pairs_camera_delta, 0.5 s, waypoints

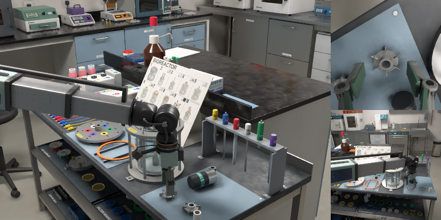R 8 236 1208, 2 92 38, -18 -37 91, 62. Base. Camera 1501, -2 -93 -38

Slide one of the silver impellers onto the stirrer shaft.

position x=+1 y=+23 z=+10
